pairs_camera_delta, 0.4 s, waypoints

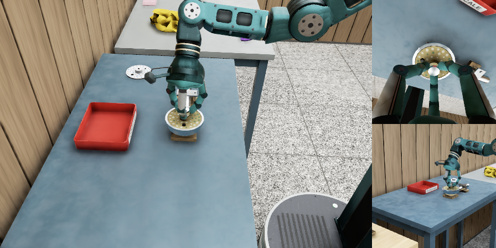R -3 -38 847, -2 76 65, 17 -64 75, 21, tips 0 -19 152, 16 9 152, -16 9 152. Base. Camera 606, 2 -76 -65

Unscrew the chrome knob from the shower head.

position x=+0 y=-1 z=+0 rotation rx=+0.2 ry=-17.1 rz=-15.2 grip=-1 thumb thumb_x=+0 thumb_y=-1 thumb_z=+0 index index_x=+1 index_y=+0 index_z=+0 middle middle_x=-1 middle_y=+0 middle_z=+0 | base forward=+0 left=+0 turn_left=+0.0
